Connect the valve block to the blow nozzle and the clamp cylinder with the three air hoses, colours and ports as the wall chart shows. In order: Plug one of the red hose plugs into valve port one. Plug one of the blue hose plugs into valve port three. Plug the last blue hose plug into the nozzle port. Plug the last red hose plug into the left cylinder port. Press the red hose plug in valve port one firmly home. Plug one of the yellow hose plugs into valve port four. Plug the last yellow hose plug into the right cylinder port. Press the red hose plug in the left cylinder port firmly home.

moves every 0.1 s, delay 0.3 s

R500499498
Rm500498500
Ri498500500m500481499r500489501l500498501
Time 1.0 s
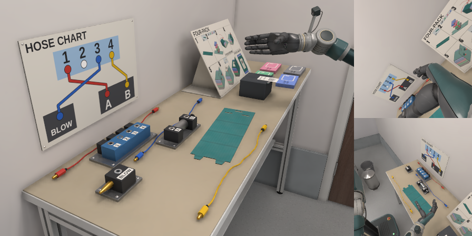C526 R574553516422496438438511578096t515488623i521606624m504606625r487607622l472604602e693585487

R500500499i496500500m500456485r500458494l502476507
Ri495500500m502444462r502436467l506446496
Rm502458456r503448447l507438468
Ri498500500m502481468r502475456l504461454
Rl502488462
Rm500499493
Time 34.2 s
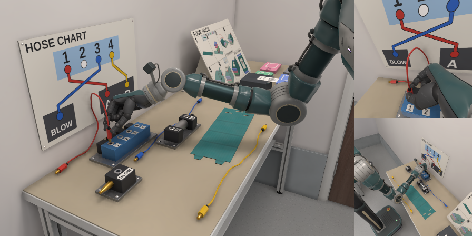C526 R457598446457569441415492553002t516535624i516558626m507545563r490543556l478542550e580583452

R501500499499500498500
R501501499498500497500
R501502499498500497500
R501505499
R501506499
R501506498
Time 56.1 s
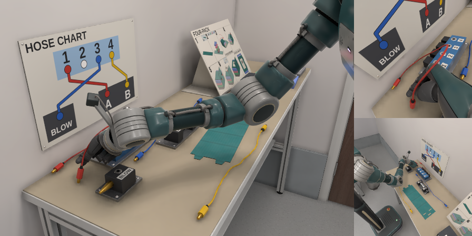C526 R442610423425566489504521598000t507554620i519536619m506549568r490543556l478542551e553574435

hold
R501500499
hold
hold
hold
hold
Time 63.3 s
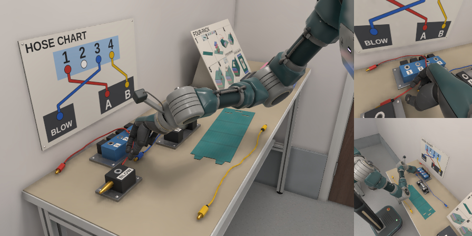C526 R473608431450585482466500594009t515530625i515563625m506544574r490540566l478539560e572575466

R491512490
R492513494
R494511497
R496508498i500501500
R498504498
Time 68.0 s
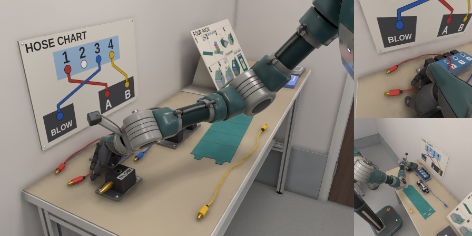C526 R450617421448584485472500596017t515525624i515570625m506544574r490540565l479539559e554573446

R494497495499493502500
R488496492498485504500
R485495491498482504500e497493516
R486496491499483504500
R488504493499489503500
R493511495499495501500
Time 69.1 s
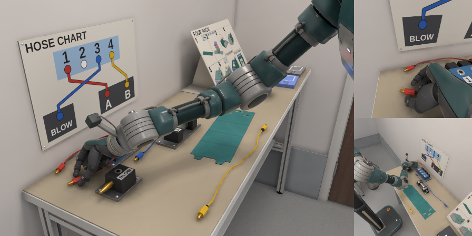C526 R442618416449580468448500585015t515526624i515569625m506543574r490540566l479539560e552570450

R501501501501493500500t500512497i501488497m500500497r500500497l500500498
R501499502500487500500t501519495i502482495l501500497
R500499503500489500500m500500497r500500497
R501500501t499490503i499510503m500500502r500500502l500500502
Rt499486503i499512503r500500502l500500502
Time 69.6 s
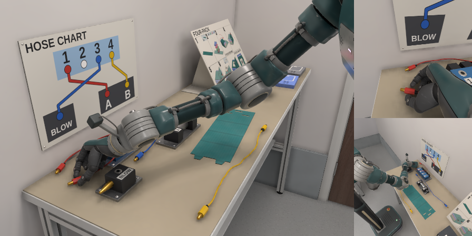C526 R442618416451580465442500582005t516532623i516561623m506543572r490540564l479539559e552570451

Rt498485503i498513503
Ri499506501r500500501l500500501
Rt499506500i500495500
Rt499509500i500493500
Ri500492499
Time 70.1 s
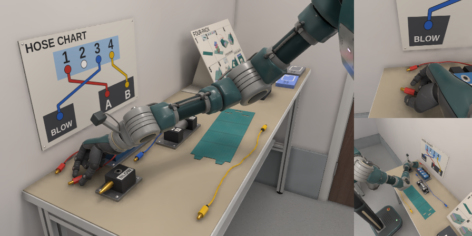C526 R442618417453580462436500577016t516525625i515569626m506543574r490540565l479539559e553569455

Rt499509499i500493499
Rt499508499i501493500
Rt499508499
Rt499507499i501495500
Rt499507498i501495498l500500499
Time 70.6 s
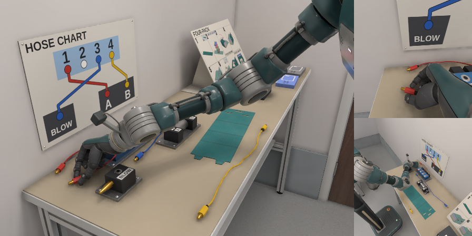C526 R442618416454580461436500577006t516531625i515561625m506543574r490540566l479539560e553569455

Rt500515495i502487495m500500498r500500498l500500498
Rt500522491i503480491m500500497r500500497l501500497
Rt501523491i504480491m500500497
Rt501524491i504479491m500500497r500500497l501501497
Rm500500497r500500497
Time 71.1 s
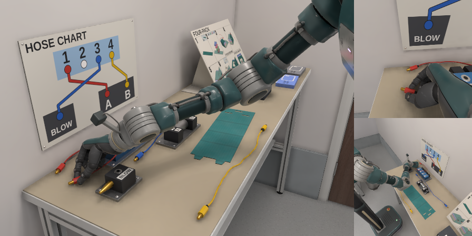C526 R442618416454580461436500577002t517534625i516558626m506543573r490540565l478539559e553569455

Rm500500497l501500498
Rm500500497r500500497l500500498
hold
Rm500500497r500501497l500500498
hold
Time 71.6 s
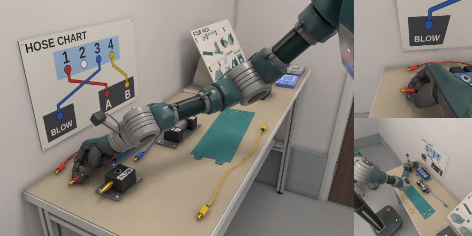C526 R442618416453580461436500577000t516535625i520557626m506543568r490540561l479540555e553569455

R501499500m500500497l500501498
R501495500
R501488500t502523491m500501498r499501499
R501479499t502516494i498485494l500501499e497494507
R501480498t503511497i498490497m500502499e496493507
R500488498r500501499l500501499
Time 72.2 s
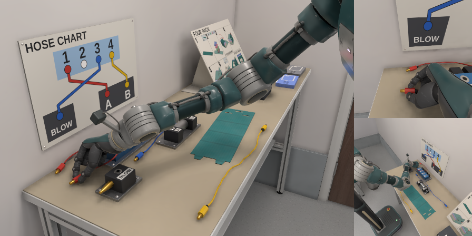C526 R442617417454580462437500577000t514535624i520557626m506544564r490541557l478541552e553569455

hold
Ri501489496r500502499
hold
R501495499502497498500t502515495i501485494r500501500
R500487500505492495500t502516494i502485494
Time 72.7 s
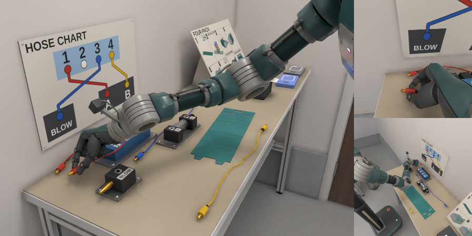C526 R442610417454580462437500577002t514535625i517558626m507546562r490542556l478542551e552567458

R500481502507489493500t502518494i503483494
R501481503508488492500
R502483503508487493500t503516495i503485495
R502484503509487493500
R502486504509488493500t502516495
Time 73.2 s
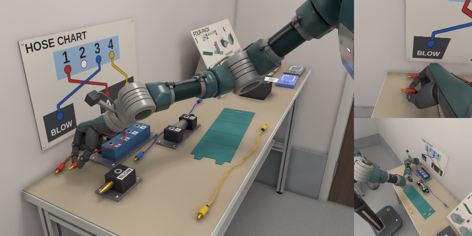C526 R442606418464586463428500570002t514535625i516558626m507546562r490543556l478542551e550564461

R502487504509488494500
R503488505510487495500
R504489505511487495500
R504489504511488495500e492483508
R504490504511488496500e492483508
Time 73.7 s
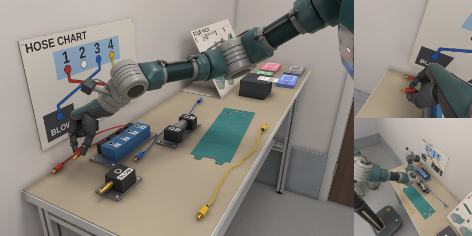C526 R444599420481594472414498552002t514535625i517558626m507546562r490543556l478542551e545555466

R504491505511488497500
R505492505511488497500
R505491505512488498500
R505492505512488499500
R505493506512488499500
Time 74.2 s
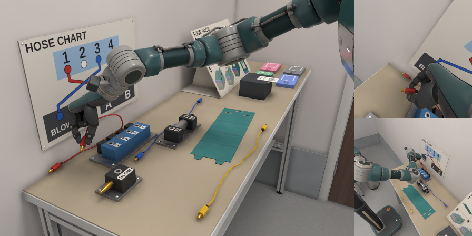C526 R446594424492599489405496531002t514535625i517558626m507546562r490543556l478542551e542547471

R506494506512488499500
R506494505512489500500
R506495506513489501500
R507495506513489502500
R507495506513488503500
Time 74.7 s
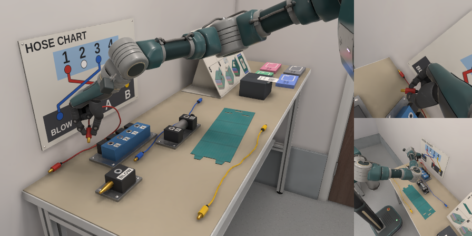C526 R448591429494599509401493508002t514535625i517558626m507546562r490543556l478542551e541542475

R507497507512489503500
R507498507512489503500
R508499507513489504500
R509499507513489505500e508494512
R509501508513489505500
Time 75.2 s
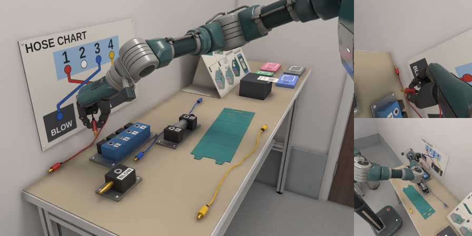C526 R451589434485594529402489486002t514535625i517558626m507546562r490543556l478542551e543539479

R508502509512489506500
R508505509512490506500
R509507509512490507500
R508510508512490508500t503515495i501484494
R508513506512490508500
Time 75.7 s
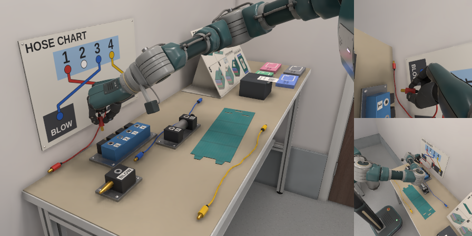C526 R454589439469584545408485464002t514535625i517558626m507546562r490543556l478542551e547537485

R507516504512490508500
R505518503511490509500
R504515501508492508500
R502508499504496504500
R501502499
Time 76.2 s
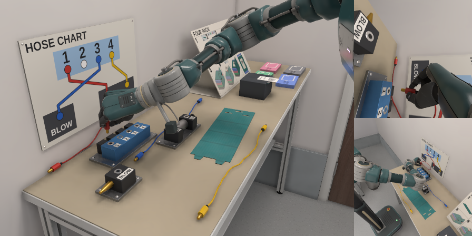C526 R457595444449567554418482445002t514535625i516558626m507546562r490543556l478542551e554541489

hold
hold
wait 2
R503504497501500497500
R504508496502500494500
R503507497
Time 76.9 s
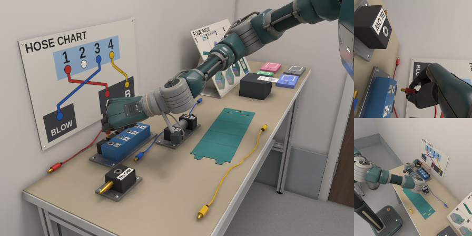C526 R457598444443561554423481440002t514535625i516558626m507546562r490543556l478542551e557544489

R501502498501500498500t501516495
hold
hold
hold
hold
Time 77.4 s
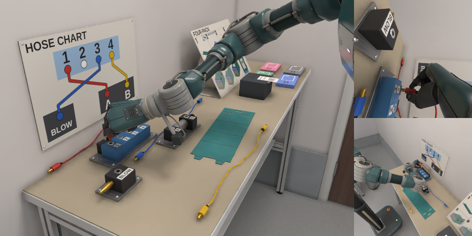C526 R458600443446563556422487439002t514535625i516558626m507546562r490543556l478542551e556544489

hold
R501501499
R501502499e499498500
R501504499
R501504499500500500500
R501506499
R501505499
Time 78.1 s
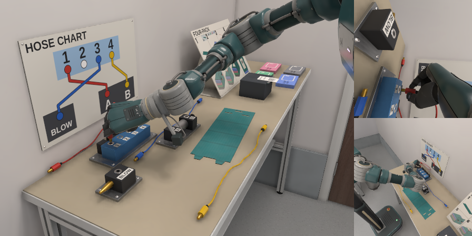C526 R459601443446563556422487439002t514535625i516558626m507546562r490543556l478542551e556543489

hold
hold
Rt501519493i503481492
Rt501515495i503484494
R501501499t502520492i504479491
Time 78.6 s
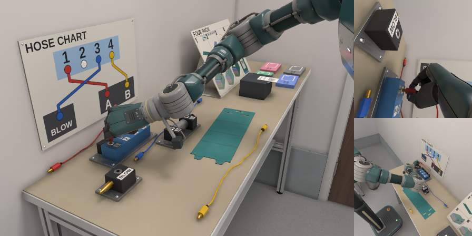C526 R459603443446563555422487439002t513535625i516558626m507546562r490543556l478542551e556544488

R501503500498500502500t503526489i505473487
R502505501496500505500t504530487i506470485
R503507502496500506500t505532485i506467482
R503508502496500505500t507535483i507464480
R503507501
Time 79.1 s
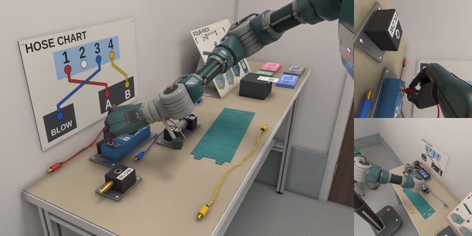C526 R458604443445563554422484439001t512536624i517558626m507546562r490543556l478542551e556545488

hold
Rt509534483
hold
hold
R501502500
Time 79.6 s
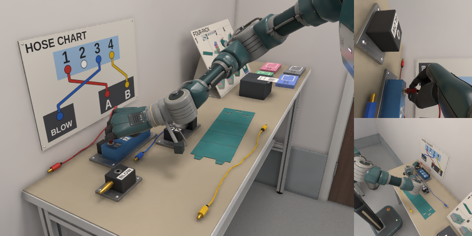C526 R459605443441562551424476440000t510537624i516558626m507546562r490543556l478542551e560548488

R500500500t507526489i506472487
Rt502509497i502490497
Rt499500500i500501500
Rt500499500i500501500
Rt500498500i500501500
Rt501498500i500501500
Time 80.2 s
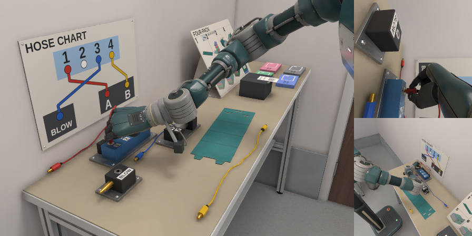C526 R459605443441563551423476440001t511536624i516559626m507546562r490543556l478542551e560548488

Rt501494500i499504499m500500502r500499501l500499501
Rt503495500i499505499m500498506r500500503
Rt503496500i499503499m500499504r500499505l500499504
Rt503499500i500501500m500499507r500497505l501497505
R501498499500500501500i500499500m500501504r500498506l501498506
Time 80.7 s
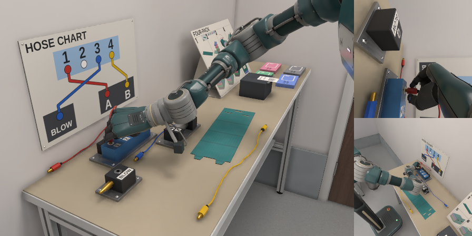C526 R459605444441563551423477440007t511532624i515563626m507546563r490543556l478541551e560548488

R501495499497500506500r500500503l501500503
R502493500493500510500t501500500m500500502r500500502l500501503
R504492501491500512500r500500502l500500502
R503492501492500512500m499500502l500500502
R502495500495500508500m499500502
